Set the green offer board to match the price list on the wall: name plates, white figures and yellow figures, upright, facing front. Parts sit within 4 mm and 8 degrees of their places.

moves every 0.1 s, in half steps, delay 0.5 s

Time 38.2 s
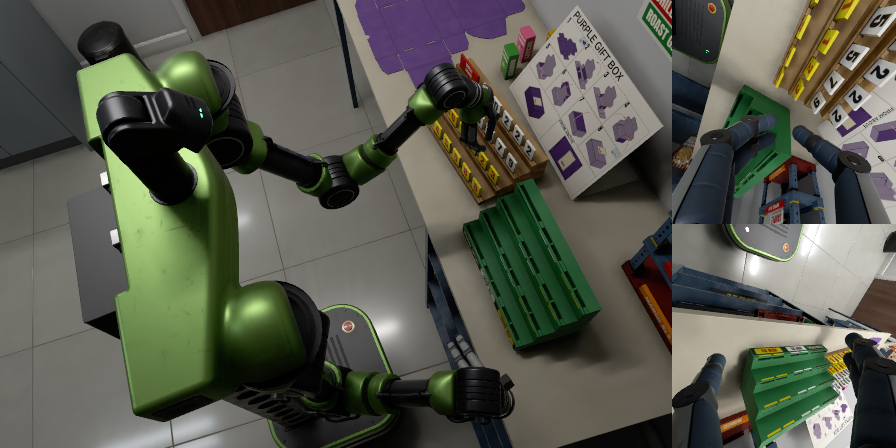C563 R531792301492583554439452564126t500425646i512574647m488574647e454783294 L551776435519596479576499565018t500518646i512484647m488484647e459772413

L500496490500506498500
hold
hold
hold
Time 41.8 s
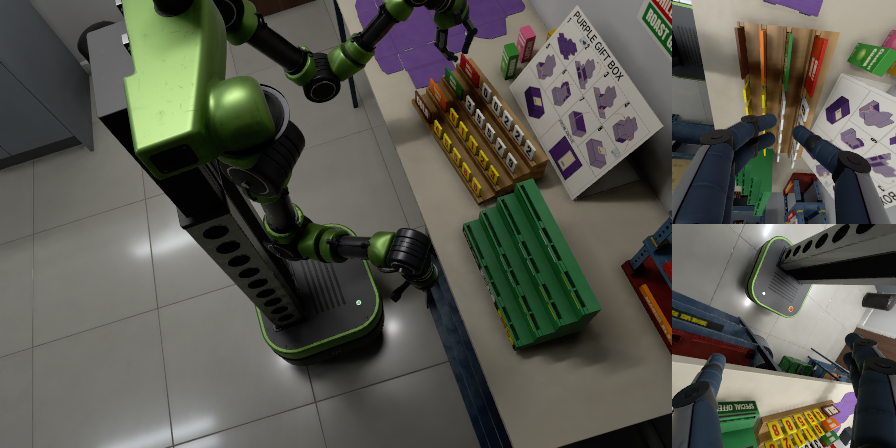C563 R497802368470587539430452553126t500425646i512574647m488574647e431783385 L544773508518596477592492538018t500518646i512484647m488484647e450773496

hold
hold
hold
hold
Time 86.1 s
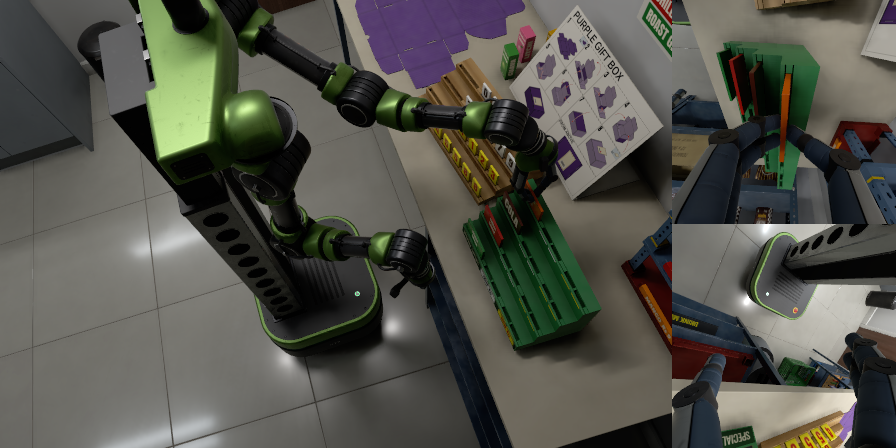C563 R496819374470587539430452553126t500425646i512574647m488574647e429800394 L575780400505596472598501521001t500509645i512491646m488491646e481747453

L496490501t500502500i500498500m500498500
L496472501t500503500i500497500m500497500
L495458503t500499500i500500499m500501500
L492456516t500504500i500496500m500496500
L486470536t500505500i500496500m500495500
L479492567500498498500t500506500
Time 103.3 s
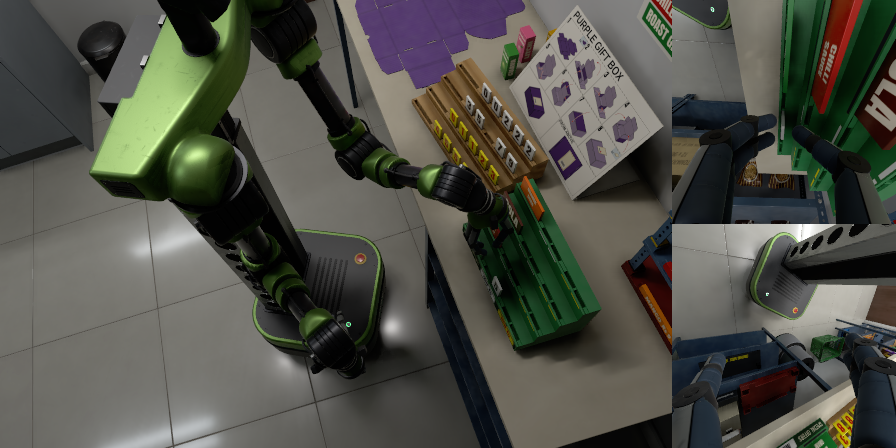C563 R461819327493587549464452580126t500425646i512574647m488574647e412800376 L549797377508596472598498522017t500517645i512484646m488483647e474787442

L559500632503488497500
L574504624503490497500
L581506620503490497500
L583512609
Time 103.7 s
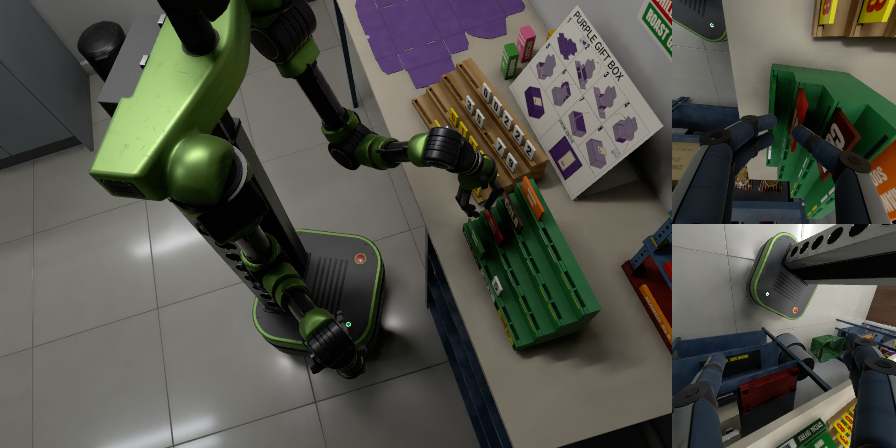C563 R461819327493587549464452580126t500425646i512574647m488574647e413800376 L547794404512596474596496529017t500518645i512484646m488483647e469793454

L575518597501494498500
L557526572
L537530549
L519522526
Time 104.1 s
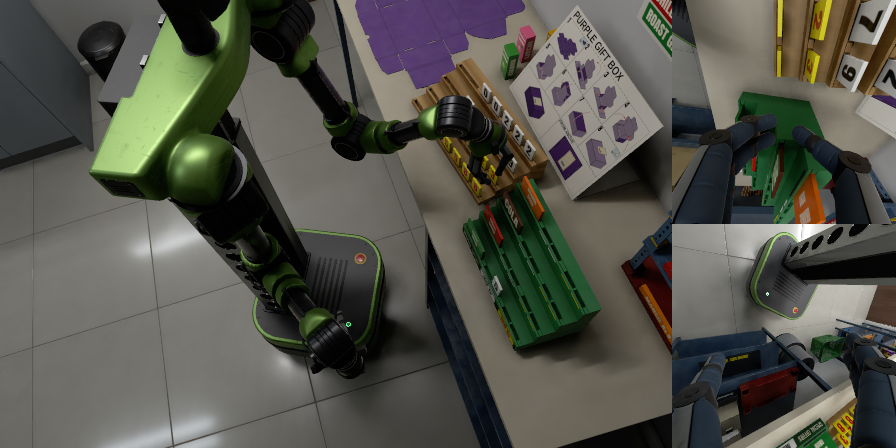C563 R461819327493587549464452580126t500425646i512574647m488574647e413800376 L558794425515596476594494535017t500518645i512484646m488483647e470794461

hold
hold
hold
hold
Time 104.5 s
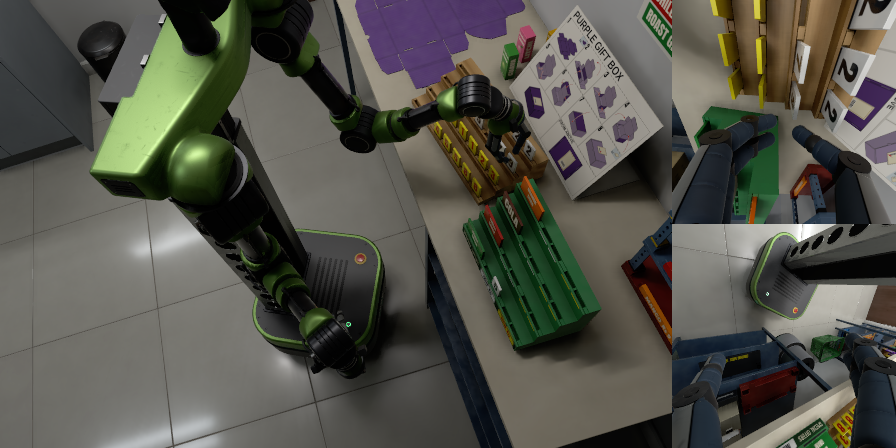C563 R461819327493587549464452580126t500425646i512574647m488574647e413800376 L571798440517596477592493538017t500518645i512484646m488483647e476793466

hold
L498498499
hold
hold
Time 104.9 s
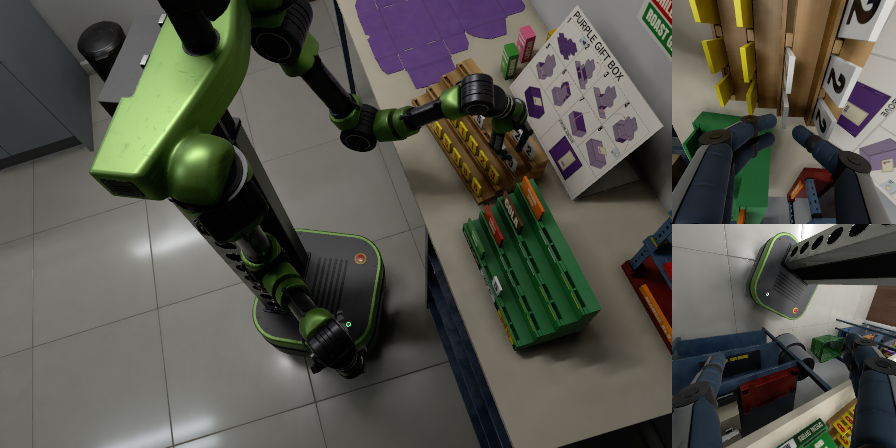C563 R461819327493587549464452580126t500425646i512574647m488574647e412800376 L572800443517596477592492538017t500518645i512484646m488483647e476793467

hold
L498518500
L500534502
L500546502
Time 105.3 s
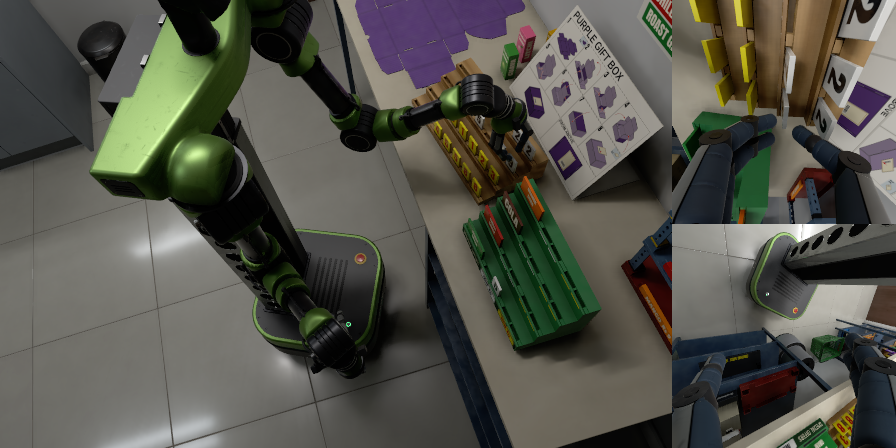C563 R461819327493587549464452580126t500425646i512574647m488574647e412800376 L572800443517596477592492538017t500518645i512484646m488483647e475793467

L500540502
L500526502
hold
L498504500
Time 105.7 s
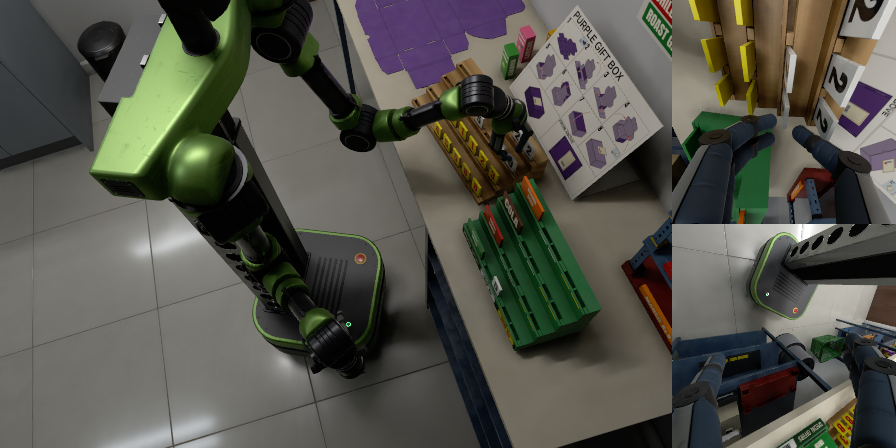C563 R461819327493587549464452580126t500425646i512574647m488574647e412800376 L572801442517596478592492538017t500518645i512484646m488483647e475793467

Lt500496500i500503500m500505499
Li500504500
Lt500495500m500505500
Lt500495500i500504500m500504500
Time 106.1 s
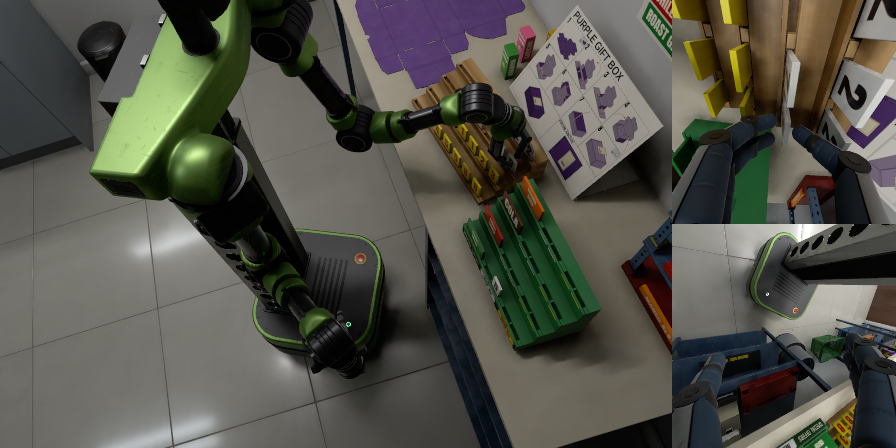C563 R461819327493587549464452580126t500425646i512574647m488574647e412800376 L573808442517596478592492538017t500518645i512484646m488483647e473794468

Lt500495500i500504500m500504500
Lt500495500i500504500m500505500
Lt500500501i500504500m500505500
Lt500497498i500502499m500502499
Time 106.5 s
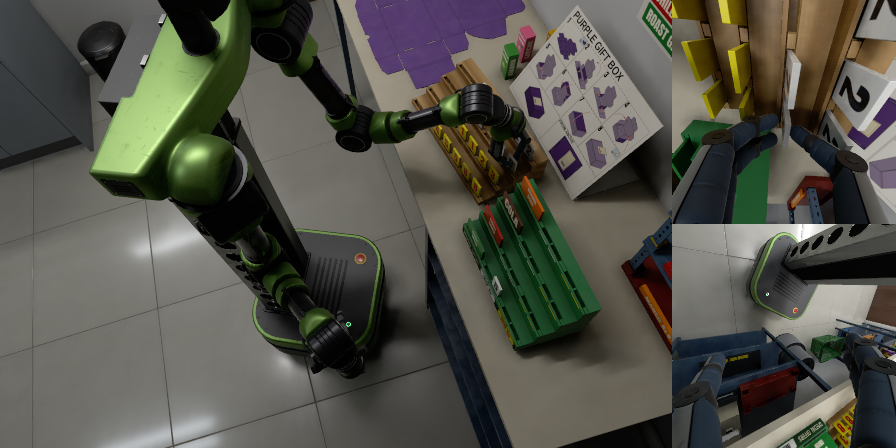C563 R461819327493587549464452580126t500425646i512574647m488574647e412800376 L573808442517596478592492538011t500515645i512486646m488487646e472795468

Lt500491496i500505498m500505497
Lt500486493i500508496m500508496
Li500509496m500510496
Lt500487494i500510496m500511496
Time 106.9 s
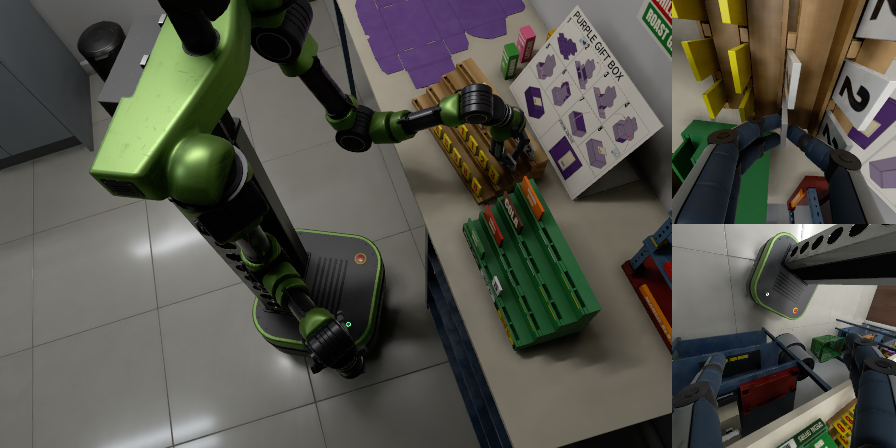C563 R461819327493587549464452580126t500425646i512574647m488574647e412800376 L573808442517596478592492538004t500510646i512489646m488490647e472795468

hold
hold
L498496500
L498478500
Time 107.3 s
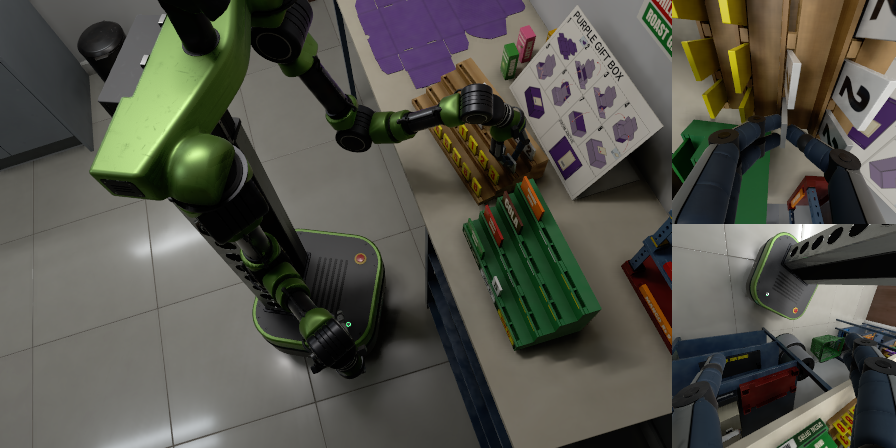C563 R461819327493587549464452580126t500425646i512574647m488574647e412800376 L573808442517596478592492538001t500509645i512490646m488491646e472795468

L496456499
L490434492
L479422482498502500500
L459420461
L440422439496504501500
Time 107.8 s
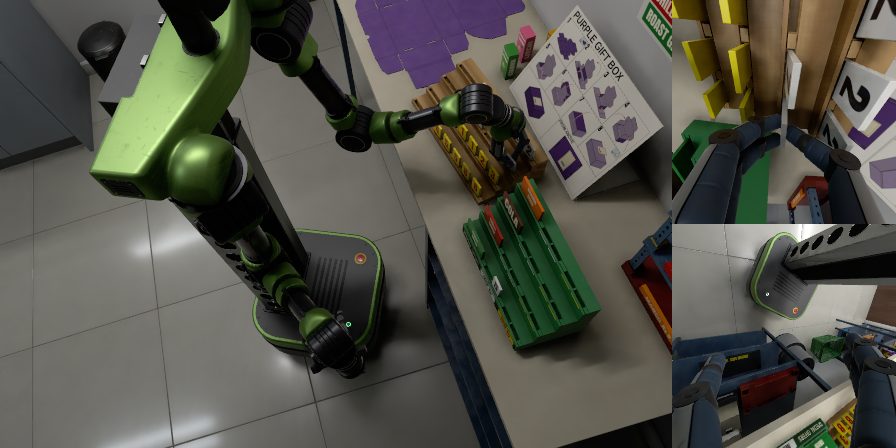C563 R461819327493587549464452580126t500425646i512574647m488574647e412800376 L573808442517596477592492538001t500509645i512490646m488491647e472795468

L427430421496506501500
L422438410495508503500
L426452401495510503500
L434464391493510504500
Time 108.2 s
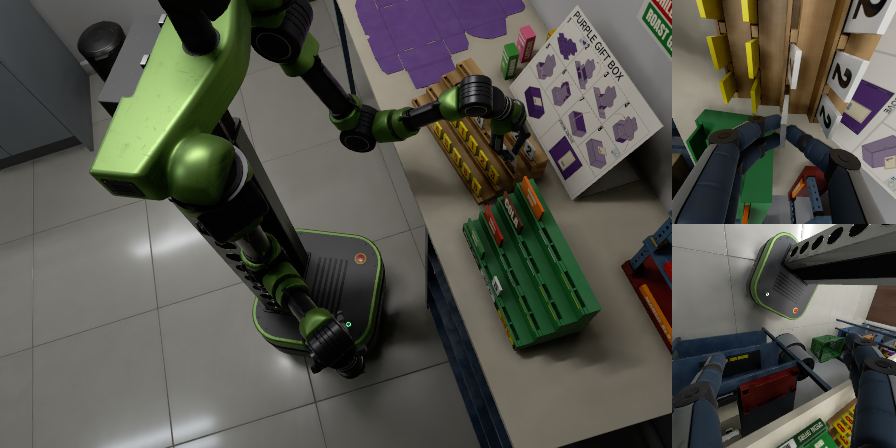C563 R461819327493587549464452580126t500425646i512574647m488574647e412800376 L572799441517596477592492538001t500509645i512490646m488491647e475793467

L448478381493510504500
L461488374493510504500
L476502370493510504500
L488512369493510504500
